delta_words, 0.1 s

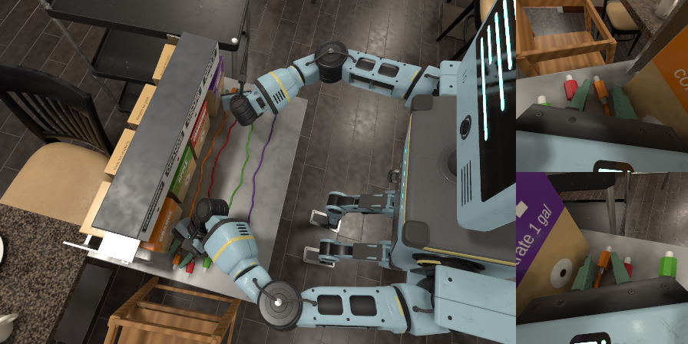R -18 893 632, -19 60 77, 97 1 23, 32. L -170 895 24, -52 61 -60, -75 1 66, 42. Base. Camera 1717, 8 94 33, 100 -9 0

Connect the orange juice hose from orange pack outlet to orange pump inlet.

R down 6 L down 6 B500500500
